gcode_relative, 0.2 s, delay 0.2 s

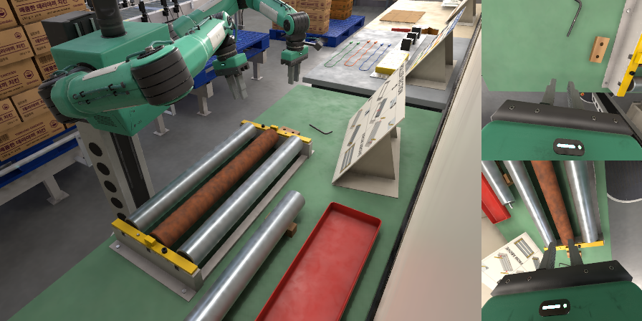R 449 62 1084, 30 -5 -95, -90 32 -30, 26. L 531 386 1014, -1 0 -100, -34 -94 0, 24. Base. Camera 855 -779 1517, -36 72 -59, 91 41 -6

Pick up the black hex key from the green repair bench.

T1 G91 G1 X8.1 Y4.8 Z-7.5 A0.3 B-4.8 C19.2 S25.5
T2 G91 G1 X36.7 Y-18.4 Z-27.3 A0.3 B-0.4 C-5.2 S23.5
